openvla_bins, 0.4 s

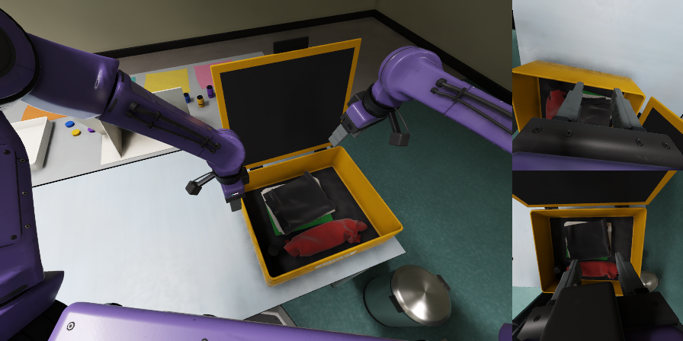R 227 -88 579, -16 37 92, 87 -38 30, 58. L -64 79 635, 0 58 82, -34 -77 55, 46. Base. Head 6 54. Camera 785, 0 -58 -81

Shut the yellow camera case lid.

121 107 113 130 143 182 165 109 125 128 128 128 128 124 128 128 128 128 128
